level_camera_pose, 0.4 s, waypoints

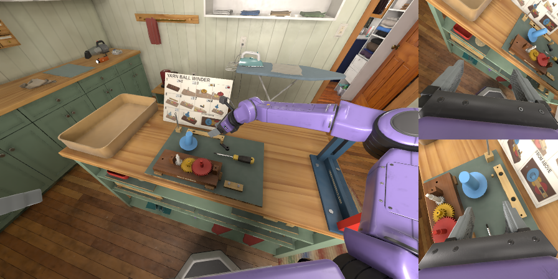R 26 437 488, -58 75 33, 50 0 87, 58. L -428 310 114, 8 74 66, 98 -19 10, 94. Base. Head -6 46. Camera 593, 0 72 70, 100 0 0
R506609372442575533550500587058 L393577278508574566598481510094 B500500500 E500500

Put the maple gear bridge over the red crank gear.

R511621393434573521530500595058
